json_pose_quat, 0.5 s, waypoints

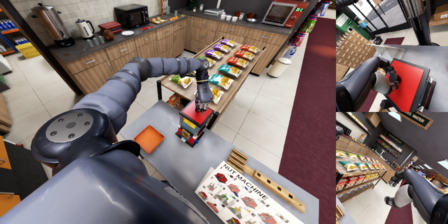R 460 -369 560, 51 24 -83, 75 34 57, 37, tips 15 20 124, 23 73 125, 6 73 126, -10 40 66, -21 39 60. L 542 185 330, 0 -1 -100, 61 79 -1, 23, tips 19 -28 124, 23 -66 125, 6 -66 125, -10 -43 56, -22 -42 51. Base. Head 40 52. Camera 108 50 824, 47 40 -79, 65 -76 0
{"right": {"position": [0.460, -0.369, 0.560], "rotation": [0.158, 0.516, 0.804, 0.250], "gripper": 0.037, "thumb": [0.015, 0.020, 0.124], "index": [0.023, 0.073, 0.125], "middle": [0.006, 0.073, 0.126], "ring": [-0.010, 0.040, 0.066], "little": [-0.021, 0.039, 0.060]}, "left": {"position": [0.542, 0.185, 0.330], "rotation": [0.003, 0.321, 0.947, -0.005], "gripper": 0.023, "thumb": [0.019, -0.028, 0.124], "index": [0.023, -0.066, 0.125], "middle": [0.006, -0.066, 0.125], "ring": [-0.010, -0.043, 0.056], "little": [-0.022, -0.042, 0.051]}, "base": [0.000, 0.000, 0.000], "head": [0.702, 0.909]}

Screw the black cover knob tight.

{"right": {"position": [0.460, -0.370, 0.560], "rotation": [0.158, 0.516, 0.804, 0.251], "thumb": [0.014, 0.020, 0.124], "middle": [0.006, 0.072, 0.126], "ring": [-0.010, 0.040, 0.065], "little": [-0.021, 0.039, 0.059]}, "left": {"position": [0.541, 0.183, 0.332], "rotation": [0.001, 0.514, 0.858, 0.001], "gripper": 0.007, "thumb": [0.012, -0.052, 0.115], "index": [0.022, -0.052, 0.121], "middle": [0.006, -0.056, 0.121], "ring": [-0.011, -0.042, 0.056], "little": [-0.021, -0.041, 0.051]}}
